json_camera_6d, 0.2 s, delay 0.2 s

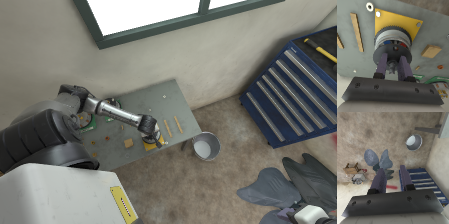R 329 296 381, 0 42 91, -44 -82 37, 35. L -106 114 824, -5 31 95, -92 36 -16, 28. Base. Head 54 65. Camera 899, 0 -42 -91
{"right": {"position": [0.329, 0.296, 0.381], "rotation": [-0.898, 0.401, -0.182, -0.440, -0.817, 0.373], "gripper": 0.035}, "left": {"position": [-0.106, 0.114, 0.824], "rotation": [0.391, 0.882, -0.263, -0.919, 0.358, -0.164], "gripper": 0.028}, "base": [0.000, 0.000, 0.000], "head": [0.950, 1.136]}

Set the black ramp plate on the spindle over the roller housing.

{"right": {"position": [0.329, 0.296, 0.382], "rotation": [-0.898, 0.401, -0.181, -0.440, -0.817, 0.373], "gripper": 0.035}, "left": {"position": [-0.074, 0.105, 0.769], "rotation": [0.524, 0.814, -0.251, -0.850, 0.479, -0.220], "gripper": 0.026}, "base": [0.000, 0.000, 0.000], "head": [0.949, 1.136]}
